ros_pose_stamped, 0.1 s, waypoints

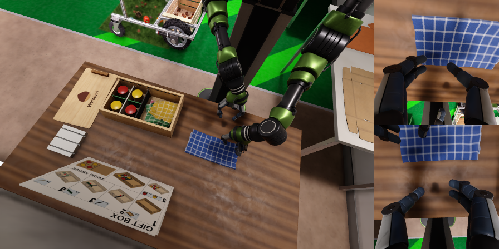R 408 -2 103, 34 0 -94, 7 -100 2, 48, tips 0 -33 145, 12 32 146, -12 32 147. L 531 56 77, 0 -1 -100, 0 -100 1, 39, tips 0 29 146, 12 -28 147, -12 -28 147. Base. Camera 845 -106 813, -41 -8 -91, -34 94 7
right_pose: {position: {x: 0.4084, y: -0.0017, z: 0.1029}, orientation: {x: 0.984, y: 0.037, z: 0.173, w: 0.005}}
right_gripper: {position: 0.0478}
right_thumb: {thumb_x: 0.0000, thumb_y: -0.0330, thumb_z: 0.1453}
right_index: {index_x: 0.0115, index_y: 0.0319, index_z: 0.1462}
right_middle: {middle_x: -0.0115, middle_y: 0.0319, middle_z: 0.1465}
left_pose: {position: {x: 0.5309, y: 0.0562, z: 0.0774}, orientation: {x: 1.000, y: -0.001, z: -0.002, w: 0.003}}
left_gripper: {position: 0.0393}
left_thumb: {thumb_x: 0.0000, thumb_y: 0.0287, thumb_z: 0.1457}
left_index: {index_x: 0.0115, index_y: -0.0276, index_z: 0.1465}
left_middle: {middle_x: -0.0115, middle_y: -0.0278, middle_z: 0.1467}
base: {forward: 0.0000, left: 0.0000, turn_left: 0.000}

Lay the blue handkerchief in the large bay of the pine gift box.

right_pose: {position: {x: 0.4087, y: -0.0018, z: 0.1027}, orientation: {x: 0.984, y: 0.037, z: 0.173, w: 0.005}}
right_gripper: {position: 0.0472}
right_thumb: {thumb_x: 0.0000, thumb_y: -0.0333, thumb_z: 0.1454}
right_index: {index_x: 0.0115, index_y: 0.0322, index_z: 0.1462}
right_middle: {middle_x: -0.0115, middle_y: 0.0315, middle_z: 0.1465}
left_pose: {position: {x: 0.5315, y: 0.0549, z: 0.0768}, orientation: {x: 1.000, y: -0.001, z: -0.002, w: 0.003}}
left_gripper: {position: 0.0388}
left_thumb: {thumb_x: 0.0000, thumb_y: 0.0288, thumb_z: 0.1457}
left_middle: {middle_x: -0.0115, middle_y: -0.0278, middle_z: 0.1466}
base: {forward: 0.0534, left: -0.0581, turn_left: -0.002}
